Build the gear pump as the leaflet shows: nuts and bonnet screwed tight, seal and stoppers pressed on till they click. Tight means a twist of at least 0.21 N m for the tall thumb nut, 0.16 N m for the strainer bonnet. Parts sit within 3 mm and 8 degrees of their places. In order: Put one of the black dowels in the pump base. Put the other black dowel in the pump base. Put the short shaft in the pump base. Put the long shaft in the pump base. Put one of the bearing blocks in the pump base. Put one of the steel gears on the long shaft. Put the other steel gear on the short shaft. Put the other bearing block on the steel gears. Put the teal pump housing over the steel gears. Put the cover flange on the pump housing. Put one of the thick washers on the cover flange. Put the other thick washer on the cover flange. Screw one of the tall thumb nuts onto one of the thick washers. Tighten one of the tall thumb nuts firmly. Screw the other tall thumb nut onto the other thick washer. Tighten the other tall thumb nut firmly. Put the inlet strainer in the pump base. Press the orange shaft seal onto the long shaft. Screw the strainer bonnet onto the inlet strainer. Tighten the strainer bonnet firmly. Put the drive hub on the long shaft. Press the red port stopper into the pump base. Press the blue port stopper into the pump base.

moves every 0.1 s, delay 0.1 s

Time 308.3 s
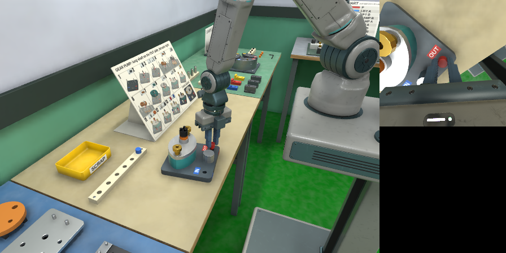C531 R518628429500600500587500550018e541486415

R500506501
R499507501
R499505501
R500505501
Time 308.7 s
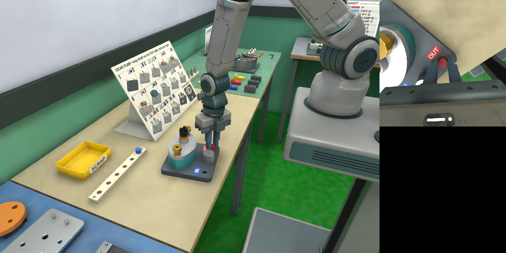C531 R518630429500600500586500550018e540487416

hold
R499500501
hold
hold
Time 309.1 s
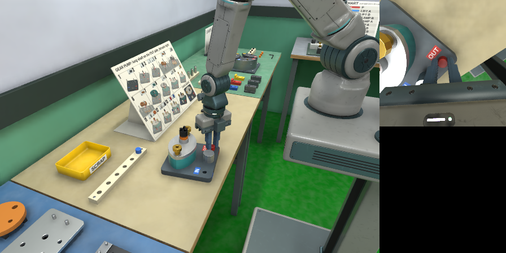C531 R518630429500600500587500550018e540487416

hold
hold
hold
R499500502500500500514
R499500502500500500508
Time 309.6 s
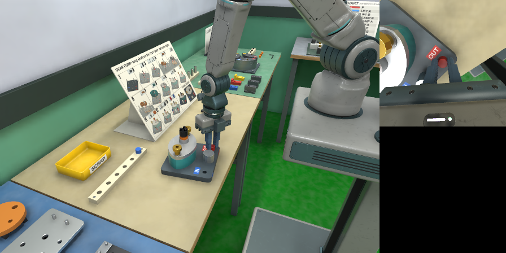C531 R518630429500600500586500550020e540487416

hold
hold
hold
R500493500
